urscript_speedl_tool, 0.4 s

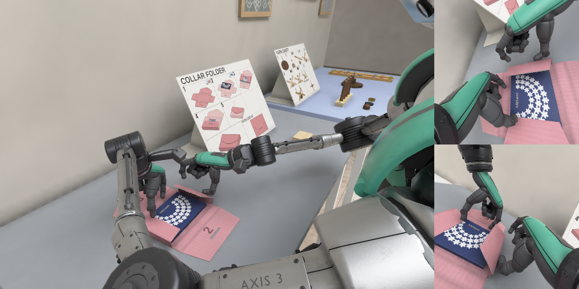R -63 437 602, -47 88 -2, -81 -42 42, 38, tips 14 11 113, 15 83 114, 6 44 74, -10 41 66, -22 39 60. L -150 450 542, 5 99 -13, -5 -13 -99, 47, tips 13 -4 123, 15 -89 124, 6 -43 74, -10 -40 66, -22 -39 59. Base. Camera 1289, 0 46 89, 100 -1 0

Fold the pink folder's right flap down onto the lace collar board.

speedl(in_tool([0.032, 0.002, 0.007, 0.02, -0.05, -0.38]), a=5) # right
rq_move(153) # right
set_thumb([0.004, -0.003, 0.000]) # right
set_index([0.000, 0.000, 0.000]) # right
set_middle([0.000, 0.000, 0.000]) # right
set_ring([0.000, 0.000, 0.000]) # right
set_little([0.000, 0.000, 0.000]) # right
speedl(in_tool([0.000, 0.000, 0.000, 0.00, 0.00, 0.00]), a=5) # left
rq_move(132) # left
set_thumb([0.000, 0.000, 0.000]) # left
set_index([0.000, 0.000, 0.000]) # left
set_middle([0.000, 0.000, 0.000]) # left
set_ring([0.000, 0.000, 0.000]) # left
set_little([0.000, 0.000, 0.000]) # left
set_base([0.000, 0.000, 0.000])
